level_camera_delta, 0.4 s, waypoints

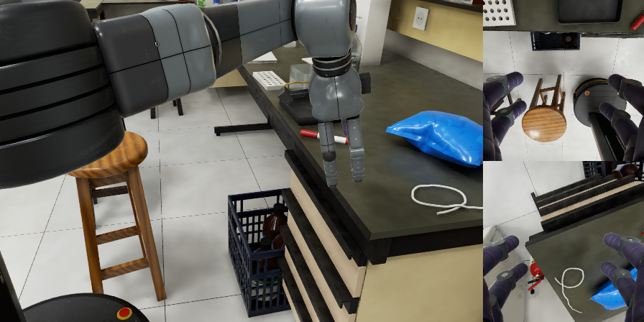R 187 334 654, 24 94 22, 6 -25 97, 114, tips 22 -69 176, 22 64 176, -22 64 176, -22 -64 176. L 16 182 1224, 0 100 0, 19 0 -98, 114, tips 22 69 176, 22 -64 176, -22 -64 176, -22 64 176. Camera 830, 0 48 88, 100 -1 0

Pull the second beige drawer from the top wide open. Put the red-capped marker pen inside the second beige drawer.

R482573509523522484469t500514500i500481500m500481500r500519500 L544542453500514499470t500486500i500519498m500519498r500481498
